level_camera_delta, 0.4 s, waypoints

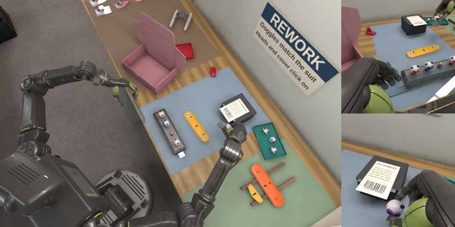R 261 918 315, -20 86 46, 89 -4 45, 14, tips 15 27 124, 16 67 126, 6 45 63, -10 43 56, -22 42 51. L -214 870 441, 26 81 -52, -89 -1 -46, 55, tips 15 -11 124, 21 -81 125, 4 -81 125, -13 -81 122, -27 -98 106. Base. Camera 1044, -1 92 39, 100 1 0

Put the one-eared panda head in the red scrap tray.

R498499500500500500486t501508498i501491498m500499501r500500500l501499500 L498500500500500500485t502458487i499525495m501514497r501506499l500500500 B506495513
